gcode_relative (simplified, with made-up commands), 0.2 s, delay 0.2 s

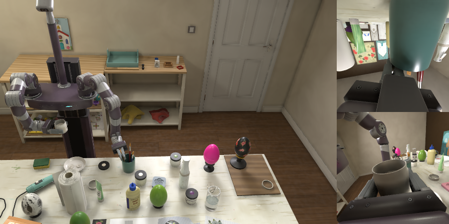R 301 58 221, 11 99 -1, 99 -11 0, 73. L 486 447 123, 96 28 1, -28 94 18, 10. Base. Camera 1731 582 1407, -80 9 -59, 7 100 5

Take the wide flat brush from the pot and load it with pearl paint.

T1 G91 G1 X-1.5 Y-27.1 Z-4.9 A-0.5 B-0.2 C-0.3 S63.2
T2 G91 G1 X1.0 Y-4.4 Z24.8 A0.0 B0.0 C0.0 S0.0
